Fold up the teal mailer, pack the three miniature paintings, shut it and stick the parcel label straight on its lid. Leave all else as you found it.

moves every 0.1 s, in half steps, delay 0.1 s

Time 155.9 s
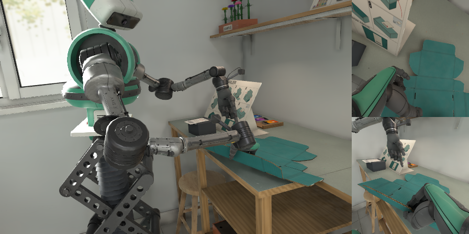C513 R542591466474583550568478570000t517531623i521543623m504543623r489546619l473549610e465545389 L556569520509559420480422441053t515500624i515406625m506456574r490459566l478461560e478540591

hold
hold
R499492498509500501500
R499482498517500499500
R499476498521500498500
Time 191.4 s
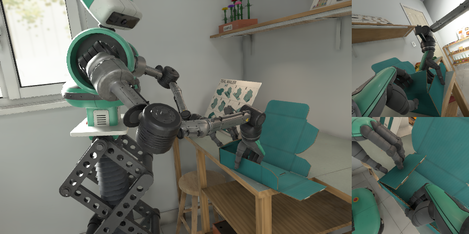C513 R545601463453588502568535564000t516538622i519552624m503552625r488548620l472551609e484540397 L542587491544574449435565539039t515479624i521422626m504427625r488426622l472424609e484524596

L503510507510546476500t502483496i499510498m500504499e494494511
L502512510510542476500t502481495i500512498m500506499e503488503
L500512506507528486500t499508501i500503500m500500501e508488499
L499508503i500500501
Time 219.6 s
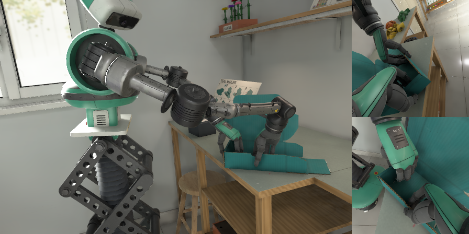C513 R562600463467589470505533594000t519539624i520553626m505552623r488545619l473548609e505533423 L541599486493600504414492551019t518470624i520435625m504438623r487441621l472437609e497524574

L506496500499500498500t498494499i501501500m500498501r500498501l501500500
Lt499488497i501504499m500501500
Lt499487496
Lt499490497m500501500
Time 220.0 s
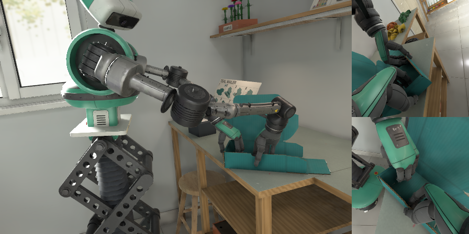C513 R562600463467589470505533594000t519539624i520553626m505552623r488545619l473548609e505533423 L542598485494600504414493551021t517471624i521435625m504436624r487439621l473437609e497524574

Lt499492498i500502500m500499500
Lt500493498
L504500500501500502500t500491498
L504504500502500506500
L504508500503500507500t500489497i499503499m500501500
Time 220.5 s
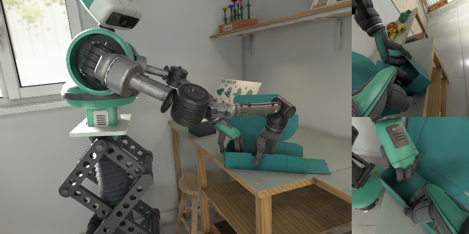C513 R562600463467589470505533594000t519539624i520553626m505552623r488545619l473548609e505533423 L541598486494600504414493551019t517470624i521436625m504437624r487439621l473437609e497524574

L504510500504500509500t501488497i499504499
L504512500504500509500t501487496i500504499m500502500
Lr500501500l500501500
Lt501489497
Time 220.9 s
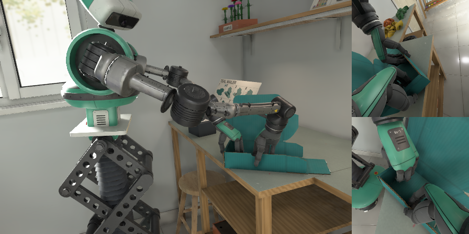C513 R562600463467589470505533594000t519539624i520553626m505552623r488545619l473548609e505533424 L541599486488599507415486550015t517468624i521438624m504438624r487439621l473437609e497524572

hold
Lt502480493i499507498m500503499
Lt504470487i499512496m500505498
L505506502t505465482i499515494m501507497
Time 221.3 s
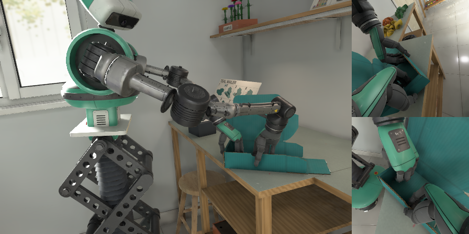C513 R562600463467589470505533594000t519539624i520553626m505552623r488545619l473548609e505533424 L541599486488599507415486550013t517467623i521439624m504439624r487440621l473438609e497524572

hold
Lt505466482i500515494m500505498r500501500l500501500
L511502500i500513495r500502500
L509502501l500501500
Lt504468483
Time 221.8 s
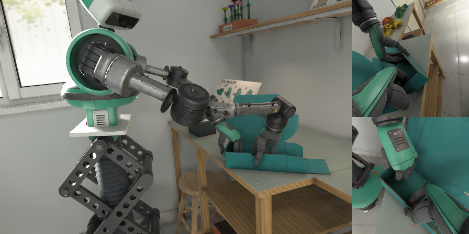C513 R562600463467589470505533594000t519539624i520553626m505552623r488545619l473548609e506533424 L540600486488599507415486551003t517462622i520442623m504444622r487442621l473439609e497524573

hold
Lt504469484m501504499
hold
Lm500504498
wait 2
L507502501495498487500
L505502502487498475500
L503502503483500470500e479516537
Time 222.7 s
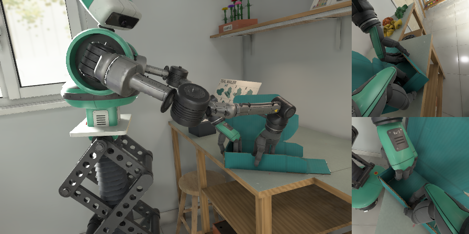C513 R562600463467589470505533594000t519539624i520553626m505552623r488545619l473548609e506533424 L540599486493600505414491550003t517462622i520442623m504444622r487442621l473440609e496526576

L503500503481500469500m501505498
L505500502481500469500
L505500502481500469500m501506497
L505500502481500469500t504471485i500515494
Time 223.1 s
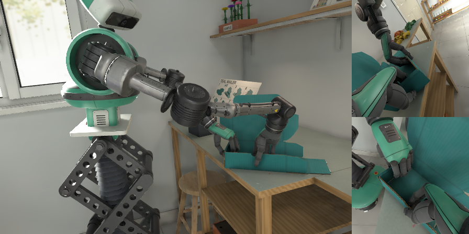C513 R562600463467589470505533594000t519539624i520553626m505552623r488545619l473548609e506533424 L540599487511599494415512550003t517460622i520442624m504443623r487442621l473440609e492529581

L505500502481500471500m500507496
L506498500487500479500
hold
Lt503473486i501517493m500509495
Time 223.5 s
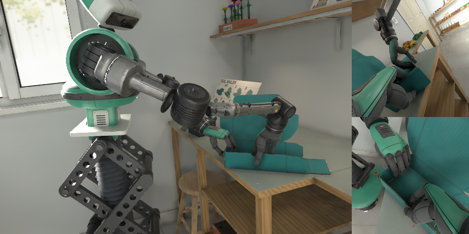C513 R562600463467589470505533594000t519539624i520553626m505552623r488545619l473548609e505533424 L539599487528594483419533548003t518459621i519441624m504442623r487442621l473440609e484537586

hold
hold
L513500495507498512500
L515500494514498524500e541460474
L517502493520500533500
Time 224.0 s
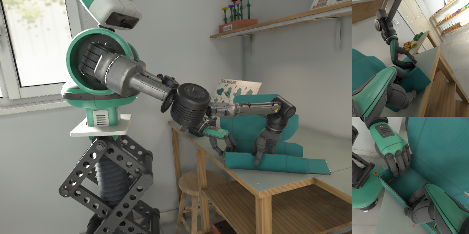C513 R562600463467589470505533594000t519539624i520553626m505552623r488545619l473548609e505533424 L539599487524596486417527548003t518460622i521441625m504443623r487442621l473440609e488533584

L517504493521500535500
L517506495521500535500
L517508495521500535500
L516512496522500537500
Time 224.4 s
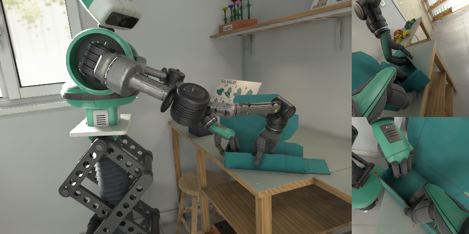C513 R562600463467589470505533594000t519539624i520553626m505552623r488545619l473548609e506533424 L540599487504600498414504550003t518461622i521442624m504444622r487442621l473440609e494527579

L513512495521500535500t503470484i499513494m501506497
L511512495514500522500
hold
L506510500t503467483i499510496m500504498
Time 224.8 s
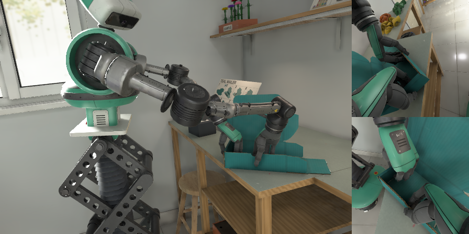C513 R562600463467589470505533594000t519539624i520553626m505552623r488545619l473548609e506533424 L541600486483598510416480550003t518464623i521445623m505446621r487442621l473440609e499522570

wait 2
Lt501482493i499505498m500502499
Lt501500500i501500500m501500500
Lt500501500i501499500m500499500r500499500l500499500
Lt500501499i501498500m500498500r500498500l500498500
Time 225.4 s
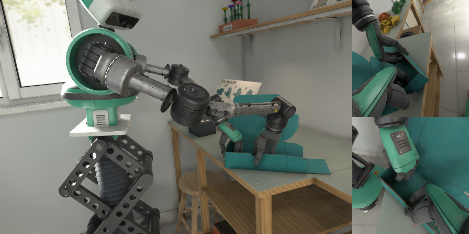C513 R562600463467589470505533594000t519539624i520553626m505552623r488545619l473548609e505533424 L541600486483598510416480550006t519466624i521444623m505446621r487442621l473440609e499522569

Lt500500499i500498500m500497500r500497500l500497500
Lt500500499i500498500m500497500r500497500l500497500
L503500501499500498500i500498500
L503498501495500493500e500494511
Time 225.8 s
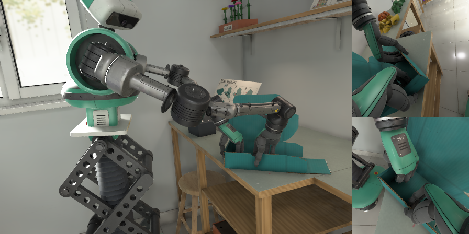C513 R562600463467589470505533594000t519539624i520553626m505552623r488545619l473548609e505533424 L541601486483598511416480550011t519468623i522441623m505443621r487439621l473436609e499523569

L503494501493500488500i499499500r500499500
L503492501492500486500t496502501i499493502m499493504r500498500l500499500
L504492500492500486500t497497500i499496502m499494504r500501500l500501500
L504494500490500487500t498491498i500501500m499497502
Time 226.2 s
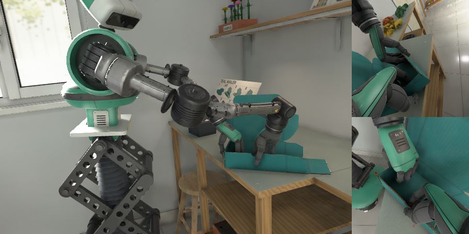C513 R562600463467589470505533594000t519539624i520553626m505552623r488545619l473548609e505533423 L541600486489599507414487550016t518470623i521437624m505440622r487438621l473435609e498522572

L503496501493500488500t500487497i500506499m500502500
Lt500490497i500504499m500502499
Lt500492498i500502500m500501500r500501500l500501500
Lt499495499i500499500m500499500
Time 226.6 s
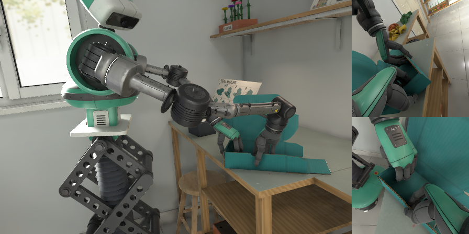C513 R562600463467589470505533594000t519539624i520553626m505552623r488545619l473548609e505533423 L541599486497600502414496550016t517469624i521437624m504438624r487439621l473437609e497523575

Lt499497499
Lt499497499i500499500
Lt500498500i500499501
Lm500499501
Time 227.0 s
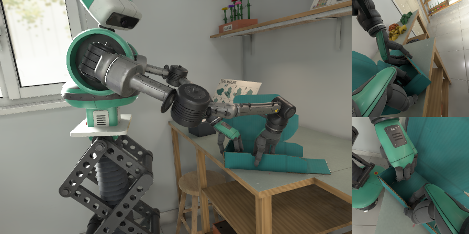C513 R562600463467589470505533594000t519539624i520553626m505552623r488545619l473548609e505533423 L541599486497600502414497550019t516470624i521435625m504437624r487440621l472438609e497523575

L504500500t499497499
L504502500501500502500t499497499
L506506500503500507500t499498500r500498500l500499500
L506508500505500513500t499498500i500501500r500497500l500497500
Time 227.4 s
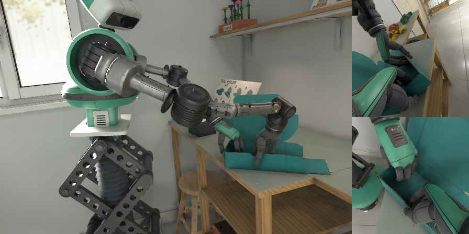C513 R562600463467589470505533594000t519539624i520553626m505552623r488545619l473548609e506533423 L542599486497600502414496550021t516471624i521434626m504436625r487440621l472438609e497523575

L506508500508500514500t499499500i500502500r500496500l500496500
R494520502 L504508500507500512500t499496499m500501500r500501500l500501500
R494518502 Lt500486496i500506498m500503499r500504500l500505500
R494516502 Lt502474491i499512496m500506497
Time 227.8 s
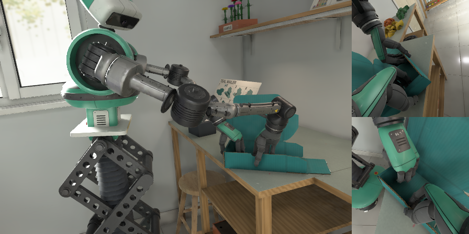C513 R562600463467589470505533594000t519539624i520553626m505552623r488545619l473548609e506533423 L542600485489599507414487550021t516472625i521435626m504436625r487437621l472435609e498522571

R494512502 L501502502t504463483i499518493m500509496
R494510502 L503500501t504461481i499516494m500508497
R494508502 L506498500r500501500
R493506503 L508498499i500512495m500503499r500502500l500501500
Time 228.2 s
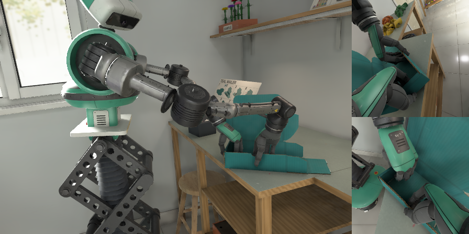C513 R562600463467589470505534594000t518539624i520554626m505552624r488546620l473548609e505533423 L541600486487599507415485550004t516464623i520444623m504445622r487441621l472440609e498522572

R493504503 L506498500
R493502503t501524490i500485494m500494498
Rt500504499i500497499m500499500r500499500
Rt500499500i499500500m500501500r500501500l500501500
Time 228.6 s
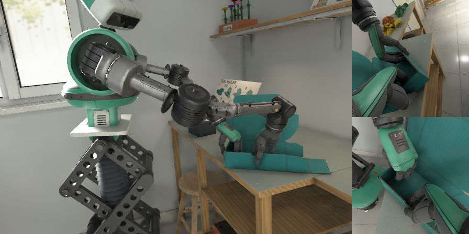C513 R562599463466589470505534594000t518539624i521554626m505552624r488546620l473548609e505533423 L541600486487599507414485550004t516463623i521444623m504445622r487443621l472441609e498522572

Rt500499500i499501500m500502500r500502500l500502500 L506500498m501504498
Lt503468483
Lt503469484i499514494
Rt501500499i500502499m500503500r500503500l500503500 Lm500506497
